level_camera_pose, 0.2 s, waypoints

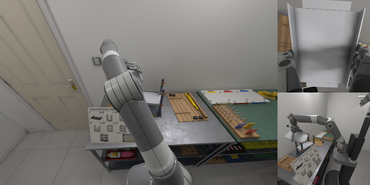R -87 396 711, 33 86 39, 89 -42 17, 152, tips 0 -104 169, 30 103 170, 0 104 169, -30 105 168. Base. Camera 805, 0 64 77, 100 0 0
R478599428533586539589458517152t500500500i500500500m500500500r500500500 B500500500

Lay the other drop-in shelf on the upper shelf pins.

R485596427524591535590465528152t500520509i500491505m500488506r500491505
